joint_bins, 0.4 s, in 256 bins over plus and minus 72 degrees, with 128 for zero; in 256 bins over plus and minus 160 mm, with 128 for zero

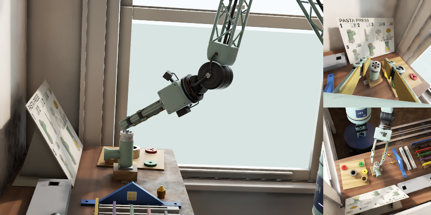R joints -9 34 135 -133 47 -9, 796 -58 200, 70 -43 -57, -52 -85 0, 56. Torso joints 167. Camera 887 1665 674, -10 -97 -24, -99 9 7

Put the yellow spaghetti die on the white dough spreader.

135 119 121 155 104 78 81 128
